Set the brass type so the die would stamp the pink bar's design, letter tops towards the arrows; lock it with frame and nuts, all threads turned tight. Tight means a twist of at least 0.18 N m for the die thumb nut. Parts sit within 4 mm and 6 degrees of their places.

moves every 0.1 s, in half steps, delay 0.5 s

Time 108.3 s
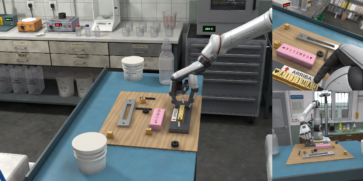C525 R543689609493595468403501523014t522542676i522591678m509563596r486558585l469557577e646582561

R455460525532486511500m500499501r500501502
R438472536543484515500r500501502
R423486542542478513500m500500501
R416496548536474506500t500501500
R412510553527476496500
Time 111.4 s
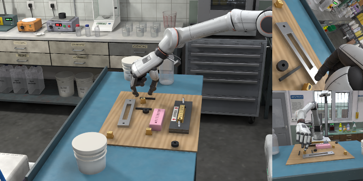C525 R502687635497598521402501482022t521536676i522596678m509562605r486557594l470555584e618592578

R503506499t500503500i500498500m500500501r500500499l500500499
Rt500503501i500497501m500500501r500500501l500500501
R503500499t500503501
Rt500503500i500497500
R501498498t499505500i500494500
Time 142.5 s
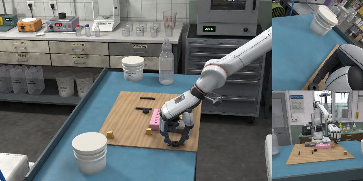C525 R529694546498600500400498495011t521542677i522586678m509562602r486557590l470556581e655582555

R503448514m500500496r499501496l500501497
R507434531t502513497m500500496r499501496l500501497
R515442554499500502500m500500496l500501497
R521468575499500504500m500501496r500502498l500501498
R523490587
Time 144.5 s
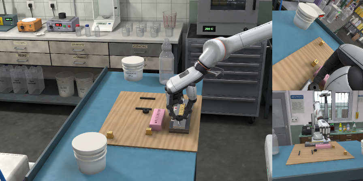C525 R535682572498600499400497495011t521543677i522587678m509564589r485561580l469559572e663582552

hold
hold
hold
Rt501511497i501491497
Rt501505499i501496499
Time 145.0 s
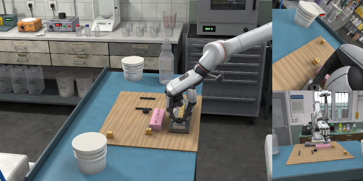C525 R535685572497600499400497495011t521543677i522587678m509564589r485561580l469559572e662582552

Rt500499500i500501500
Rt500499500i500501500
Rt500498500i500502500
Rt500498500i499502500
Rt500496500i499505500m500500501r500500501l500500501
Rt500492500i499510500m500500503r500500504l500500504
Rt500488500i500514500m500498510r500498505l501497507
Rt500487499i500514499m500499506r500497509l502495506
Rt500492499m499499509r500499506l501497506
Rm499500508r500501505l501499505
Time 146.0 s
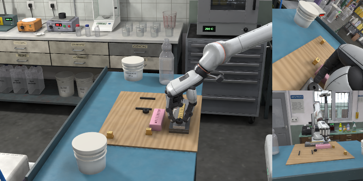C525 R535685572497600499400497495016t521540677i522590679m509564589r485561580l469559572e662582552

Rr500500503
Rm500500504l501500502
Rr500499502l500500501
Rr500499502
hold
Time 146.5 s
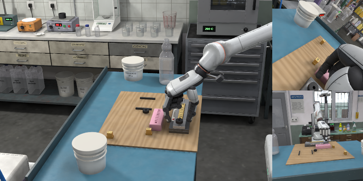C525 R535685572497600499400497495038t521526676i521606678m509563598r486558589l470555580e662582552

hold
R522502511501500496500
R541504521503500493500
R539502522502500494500
R526500517
R523500513
R524500510i500497500
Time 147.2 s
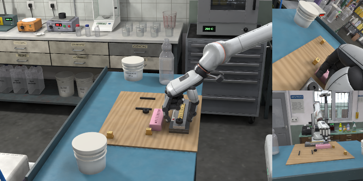C525 R535685572497600499400497495039t521525676i521608678m509562605r486557593l469555584e662582552

R525500503
R525500497
R523500490i501495500
R522500483i502495501
R516500476
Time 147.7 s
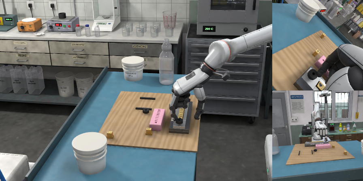C525 R544685578500600500400500495040t521525676i521611678m509562605r486557593l469555584e668583549

R510500476i502499501
R502500475i501501500
R495500474i501503500
R488500476
R484500481i499505500
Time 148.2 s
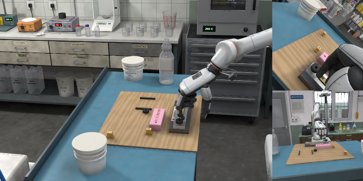C525 R550685576500600500400500495038t521525676i521606678m509562605r486557593l469555584e674585547

R480500485i499506500
R478500491
R474500500i498506500
R474498507i498505500
R478498513i498505500
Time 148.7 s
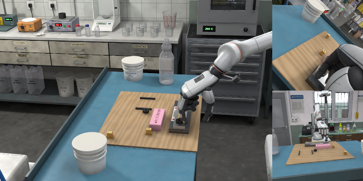C525 R550685570500600500400500495037t521525676i523604678m509562605r486557593l469555584e676585548

R482498519
R488498523
R492498525i499500500
R498498525
R506500524i500498500
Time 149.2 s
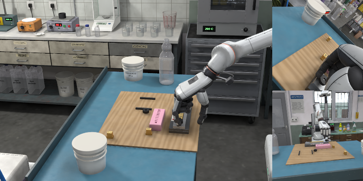C525 R543686568501600500400501494040t521525676i522609678m509562605r486557593l469555584e669583551

R511500520i501497500
R515500517i501497500
R520500515
R523500512i500496500
R526498506
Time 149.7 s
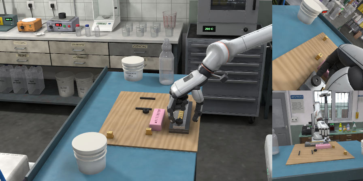C525 R541686574501600500400501494041t521525676i520611678m509562605r486557593l469555584e665583551

R525500497i501494500
R523500490
R522500483i502495499
R517500479
R510500476
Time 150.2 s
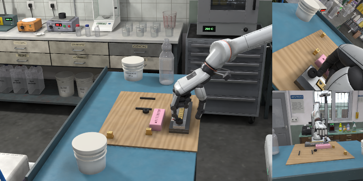C525 R545686578500600500400500495041t521525676i521611678m509562605r486557593l469555584e668583549

R502500473
R497498475i500503501
R490498477
R484500481i500504501
R477500487i499505501
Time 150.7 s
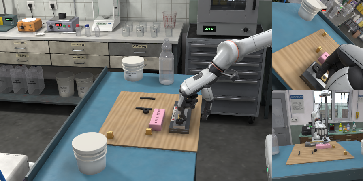C525 R551685575500600500400500495037t521525676i522604677m509562605r486557593l469555584e675585547

R475500492i499507501
R475500498i498507500
R476500506i499506500
R478500513i498506500
R481498520
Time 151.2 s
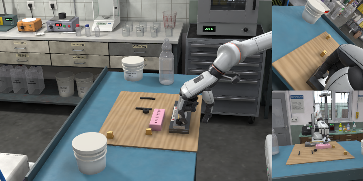C525 R549685568501600501400501495036t521525676i523603678m509562605r486557593l469555584e674585549

R488498523i499502500
R492498525
R498498525i500499500
R503500525i500498500
R508500523i500497500
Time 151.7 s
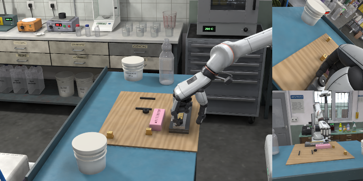C525 R542686569501600500400501494040t521525676i521610678m509562605r486557593l469555584e668583551

R511500522i500497500
R507500514
R504500506
hold
hold
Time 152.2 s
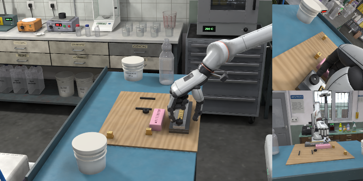C525 R541686575501600500400501494040t521525676i521611678m509562605r486557593l469555584e665583551

hold
R504498501
R509498504
R514500503
R513500501
R511498500
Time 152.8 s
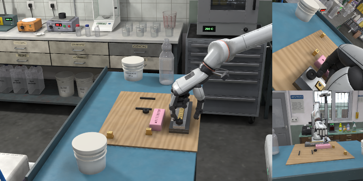C525 R543686578501600500400501495039t521525676i521609678m509562605r486557593l469555584e665583550

R513498501
R513500499i501498499
R513500499i501497499
R512500496
R510498496i501497500
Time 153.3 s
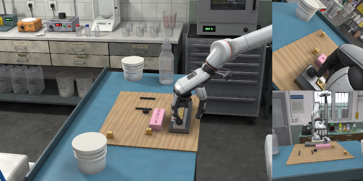C525 R545686578500600500400500495040t521525676i521610678m509562605r486557593l469555584e667583549

R511498494
R512500492
R510500491
R506500490
R507500488
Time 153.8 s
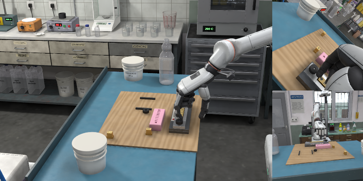C525 R548685578500600500400500495039t521525676i521609678m509562605r486557593l469555584e670584548

R505500487i501501501
R503500486i501502501
R503500488
R500500489i500504501
R498500488
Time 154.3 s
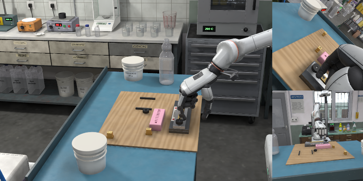C525 R551685576500600500400500495038t521525676i521605677m509562605r486557593l469555584e674585547

R498500488
R498500488i499504500
R496500488i499505500
R494500489
R493500491
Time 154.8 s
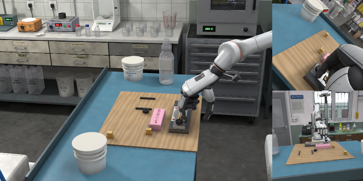C525 R551685572500600500400500495038t521525676i522606679m509562605r486557593l469555584e676585547

R490500492i500507500
R490498494
R489498496
R488498497i499507500
R486498497
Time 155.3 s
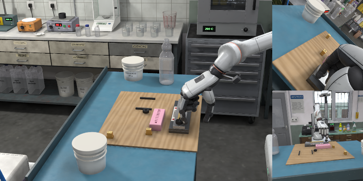C525 R551686570501600500400501495037t521525676i521605678m509562605r486557593l469555584e676585548

R487498499
R487498501i498505500
R486498503
R486498503
R500500500500500500500
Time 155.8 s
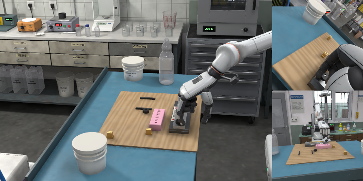C525 R548686567501600500400501494039t521525676i522608678m509562605r486557593l469555584e674585549

hold
hold
hold
Ri500502500
hold
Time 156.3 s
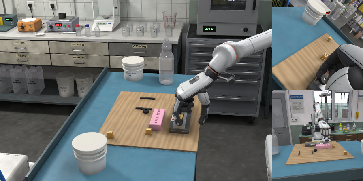C525 R546686567501600500400501494039t521525676i521609678m509562605r486557593l469555584e672584550

Ri500501500
R499496502
R500494500t500501500
R486476507499500502500t500505500i500496500
R467454519500500504500
R453478526500502506500t500505500i500495500
R451530526t500504500i500495500
R467544519499500504500i500495500
R486524509t500503500i500495500
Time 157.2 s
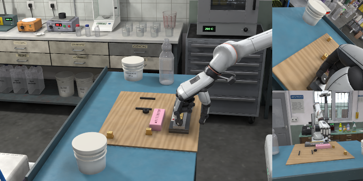C525 R545684567500600500400500494039t521526676i521610678m509562605r486557593l469555584e672584550

Rt500503500i500495500
Ri500495500
Rt500503500i500495500
R502500501t500503500i499495500
Rt500503500i499495500
